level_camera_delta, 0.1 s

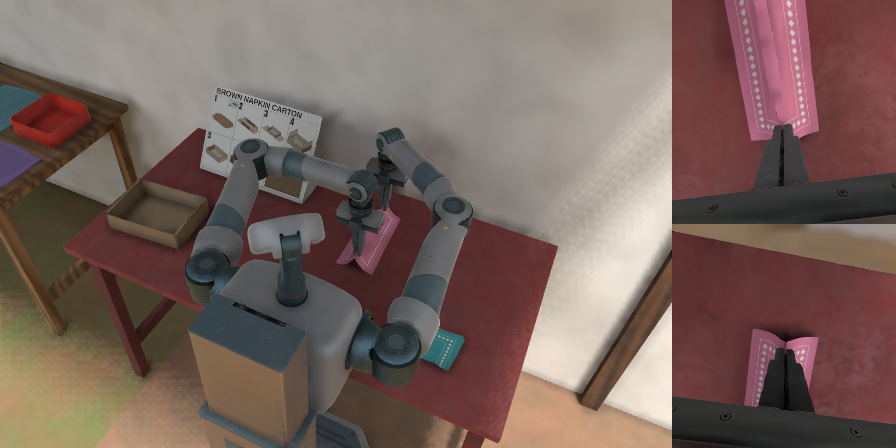R 182 1300 1400, 0 100 0, 91 0 -41, 2. L 92 1300 1198, 1 100 -1, 91 -1 -40, 2. Base. Camera 2158, 1 70 71, 100 -2 0

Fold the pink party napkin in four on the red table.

R481479509500500500498 L481479509500500500498 B500500500
